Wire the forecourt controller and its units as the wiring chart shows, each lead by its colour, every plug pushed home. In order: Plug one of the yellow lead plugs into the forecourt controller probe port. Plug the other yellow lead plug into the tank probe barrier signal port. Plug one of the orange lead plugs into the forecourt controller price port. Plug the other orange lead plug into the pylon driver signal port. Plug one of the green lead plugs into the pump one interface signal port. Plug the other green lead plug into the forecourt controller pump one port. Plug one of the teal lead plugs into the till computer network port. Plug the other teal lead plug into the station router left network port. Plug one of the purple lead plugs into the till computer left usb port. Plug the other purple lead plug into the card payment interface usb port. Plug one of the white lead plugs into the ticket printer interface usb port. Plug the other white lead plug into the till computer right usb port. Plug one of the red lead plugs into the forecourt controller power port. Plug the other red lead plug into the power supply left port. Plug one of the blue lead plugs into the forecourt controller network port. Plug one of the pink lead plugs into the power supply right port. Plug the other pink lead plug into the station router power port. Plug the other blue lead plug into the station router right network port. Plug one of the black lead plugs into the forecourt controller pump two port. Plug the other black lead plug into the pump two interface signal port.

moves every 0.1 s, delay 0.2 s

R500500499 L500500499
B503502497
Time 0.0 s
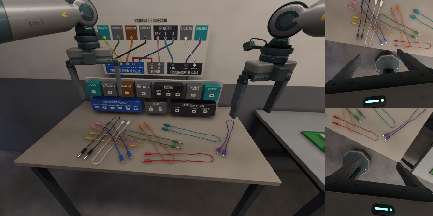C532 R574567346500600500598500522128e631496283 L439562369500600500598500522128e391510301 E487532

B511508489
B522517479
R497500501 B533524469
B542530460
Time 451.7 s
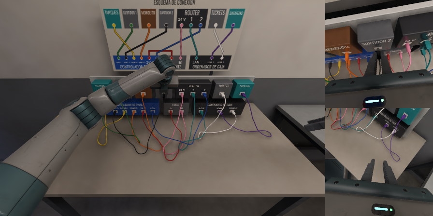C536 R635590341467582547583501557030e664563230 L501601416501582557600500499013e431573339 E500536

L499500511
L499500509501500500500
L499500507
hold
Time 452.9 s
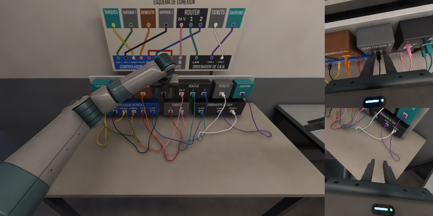C536 R635590341467582547582501557030e664563229 L501601419500583556600501499029e432572339 E500536

L495487478
L484480465500502499500e472496498
L470476456500503499500
L452477454500505500500
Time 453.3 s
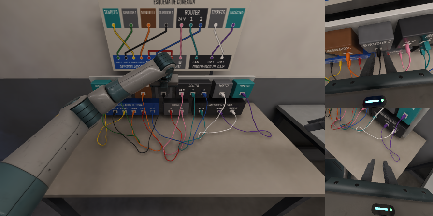C536 R635590341467582547582501557030e664563229 L499598413501583556600500498029e428572338 E500536

L440482455500506500500
L432488459499508500500
L428492462499508500500
L426495464499509500500e422504467
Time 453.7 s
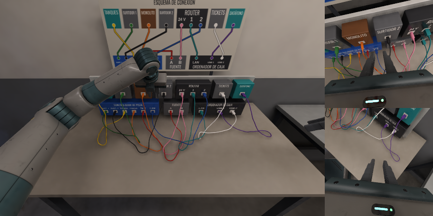C536 R635590341467582547582501557030e664563229 L482591399505582557600500492029e407573334 E500536

L425496466499509500500
L424497467499510500500
L424498467499510500500
L424499467500510500500
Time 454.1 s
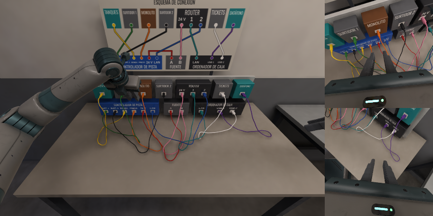C536 R635590341467582547582501557030e664563229 L458589388511582556598500481029e381575323 E500536

L425500467500511501500
L425500467500511501500
L426500467499511500500
L426500467499510500500
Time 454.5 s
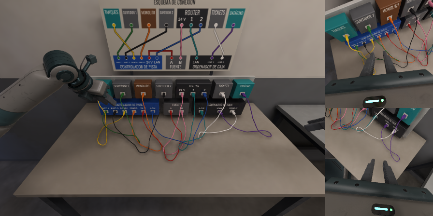C536 R635590341467582547582501557030e664563229 L433589377518582555595500469029e358575302 E500536

L426500467500510500500
L426500467500510500500
L426500466500510500500
L427500465500510500500
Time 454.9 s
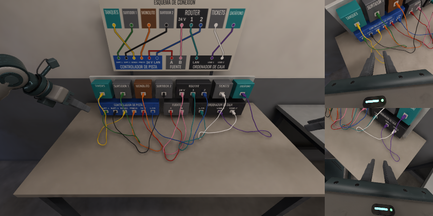C536 R635590341467582547582501557030e664563229 L408589367524582552591500458029e340572276 E500536

L427501464500509500500
L428500464500508500500
L429500464500507500500
L436500466500506500500
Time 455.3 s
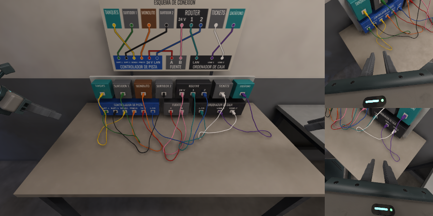C536 R635590341467582547582501557030e664563230 L387590357529582549586500449029e333564255 E500536

L445500469500505500500e500466452
L459501476e501479466
Re500502501 L471500482e502485477
L484501489500501501500e501493487
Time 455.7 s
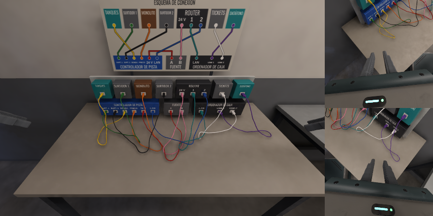C536 R635590341467582547582501557030e664563230 L366590346533582547582499443029e330551234 E500536

L493501494
hold
L500500499500500500500
hold
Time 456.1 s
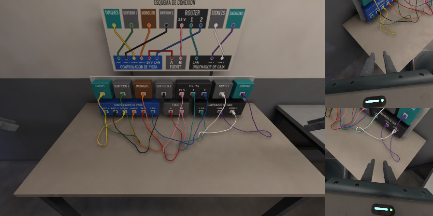C536 R635590341467582547582501557030e664563230 L360590343533582547581500442029e331547228 E500536

hold
hold
hold
hold
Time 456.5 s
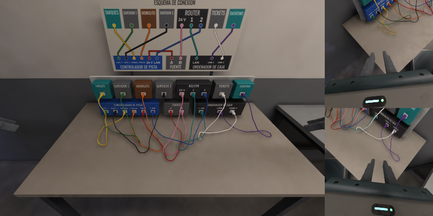C536 R635590341467582547582501557030e664563230 L360590343533582547582500442029e331547228 E500536

hold
hold
hold
hold
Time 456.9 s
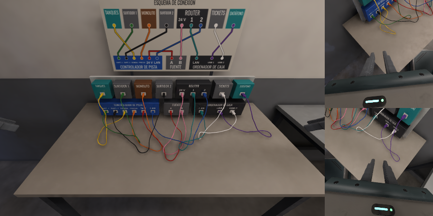C536 R635590341467582547582501557030e664563230 L360590343533582547582500442029e331547228 E500536

done
